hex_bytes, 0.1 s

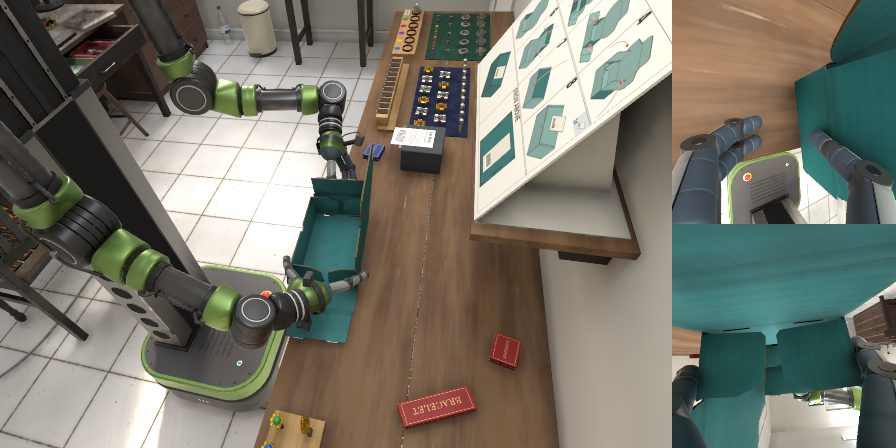R -97 737 509, 17 47 87, -98 -1 20, 126, tips 0 -95 132, 12 76 146, -12 84 141. L -44 735 754, 20 84 -51, -35 -43 -83, 51, tips 0 36 146, 12 -32 147, -12 -32 146. Base. Camera 1581, -7 76 65, 100 9 0

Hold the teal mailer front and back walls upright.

80080080080080080000080080080080080080080080080081E7CC76B7F08027F89728007F17FF800800800800800800800800800
